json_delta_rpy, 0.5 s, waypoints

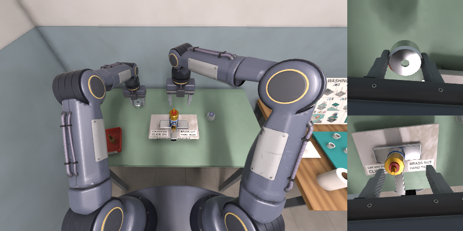R 492 -27 216, 0 0 -100, -2 -100 0, 72. L 607 203 83, 0 0 -100, 0 -100 0, 53. Base. Head 0 52. Camera 49 1 691, 61 0 -79, 0 -100 0

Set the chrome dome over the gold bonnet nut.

{"right": {"position": {"x": 41.0, "y": -108.2, "z": -25.2}, "rotation": {"roll": 0.0, "pitch": 0.1, "yaw": 0.5}}, "left": {"position": {"x": -43.2, "y": -70.1, "z": 83.6}, "rotation": {"roll": 0.0, "pitch": 0.1, "yaw": -0.5}, "grip": 0.40}, "head": {"pan": -0.1, "tilt": -0.1}}
